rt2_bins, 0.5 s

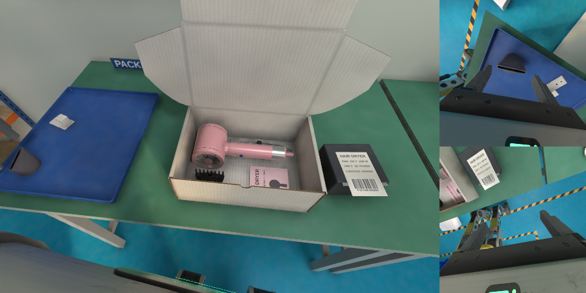R 280 -340 299, 0 0 -100, 0 -100 0, 110. L 283 591 86, 0 0 -100, 93 37 0, 85. Base. Head 12 54. Camera 111 15 497, 57 12 -81, 21 -98 0

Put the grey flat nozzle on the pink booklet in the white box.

0 128 128 128 128 128 128 0 127 128 99 128 128 127 59 128 128 128 128 128
